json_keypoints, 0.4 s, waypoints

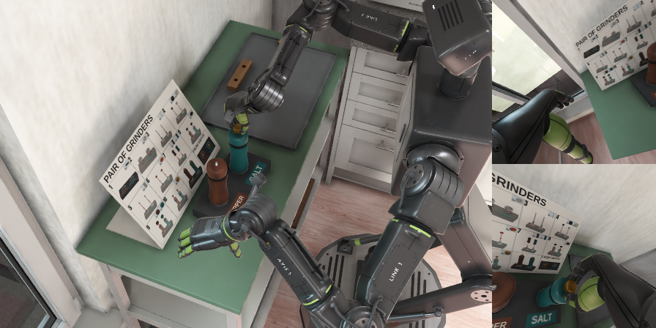R 514 -25 996, 0 -1 -100, 77 -64 1, 21, tips 14 28 124, 24 63 126, 7 63 125, -10 42 58, -22 41 52. L 475 370 1024, 0 0 -100, -100 0 0, 96, tips 15 12 123, 21 -106 124, 4 -106 125, -13 -107 122, -28 -104 102. Base. Camera 260 935 2085, 15 -60 -78, -97 -23 0
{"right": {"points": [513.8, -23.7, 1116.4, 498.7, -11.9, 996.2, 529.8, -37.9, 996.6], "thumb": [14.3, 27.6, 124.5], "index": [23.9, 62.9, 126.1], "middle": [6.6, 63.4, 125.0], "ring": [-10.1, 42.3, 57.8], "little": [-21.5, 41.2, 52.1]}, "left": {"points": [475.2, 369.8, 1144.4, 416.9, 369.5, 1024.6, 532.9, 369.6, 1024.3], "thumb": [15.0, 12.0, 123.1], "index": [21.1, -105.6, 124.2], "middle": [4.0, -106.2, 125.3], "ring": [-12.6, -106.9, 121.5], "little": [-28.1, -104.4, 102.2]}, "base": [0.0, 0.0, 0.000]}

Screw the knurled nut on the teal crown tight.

{"right": {"points": [513.9, -23.0, 1117.0, 509.1, -12.3, 996.8, 518.5, -36.4, 997.1], "thumb": [16.4, 30.3, 123.5], "index": [23.0, 59.6, 124.9], "middle": [6.6, 61.8, 124.2], "ring": [-10.1, 40.8, 61.9], "little": [-21.3, 39.7, 56.1]}, "left": {"points": [475.3, 369.5, 1144.4, 417.1, 369.3, 1024.5, 533.1, 369.4, 1024.3]}, "base": [0.2, 0.8, 0.000]}
